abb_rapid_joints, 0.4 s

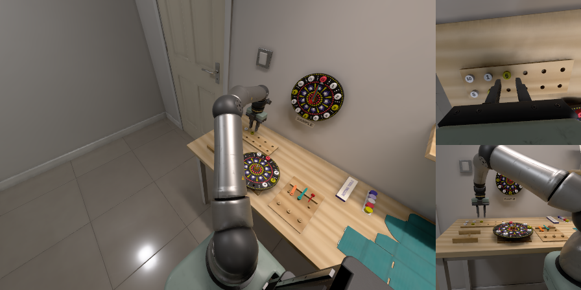R joints 35 59 -44 64 39 70 13, 410 -548 63, 0 0 -100, -100 -2 0, 31. Torso joints 459. Base. Camera -6 97 672, 53 -46 -72, -66 -76 0
MoveAbsJ [34.7,59.2,-43.9,64.5,39.0,70.4,12.5], vmax, fine, tool0;
g_MoveTo 31.3;
Set_torso [459.2];
Set_base [0.0,0.0,0.0];

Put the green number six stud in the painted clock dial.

MoveAbsJ [34.5,61.0,-44.7,64.1,41.0,69.5,11.9], vmax, fine, tool0;
